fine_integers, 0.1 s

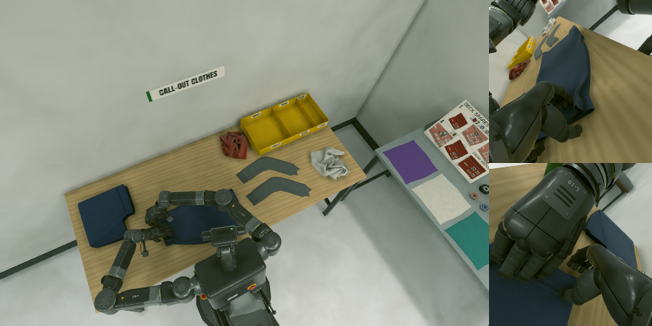R 497 236 25, 0 -8 -100, 0 100 -8, 46, tips 15 17 124, 21 77 125, 4 78 125, -12 78 122, -27 80 109. L 390 238 24, -1 -7 -100, 0 100 -7, 46, tips 15 -16 124, 21 -78 125, 4 -78 125, -12 -79 122, -27 -80 109. Base. Camera -162 100 1736, 40 -25 -88, -46 -89 4
49715,23633,2498,63,31385,-1225,4584,1509,1669,12449,2081,7741,12521,419,7764,12523,-1245,7771,12202,-2744,7978,10928,39040,23766,2355,-3,-31332,1075,4638,1503,-1615,12447,2082,-7755,12545,417,-7751,12521,-1215,-7850,12175,-2747,-8023,10905,0,0,0

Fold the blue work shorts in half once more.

49715,23620,1566,61,31380,-1226,4602,1515,1654,12448,2078,7757,12522,416,7768,12523,-1249,7815,12199,-2737,8005,10929,39022,23811,1398,-6,-31346,1075,4656,1518,-1597,12447,2080,-7772,12546,414,-7741,12523,-1218,-7831,12172,-2742,-8089,10906,0,-1,0
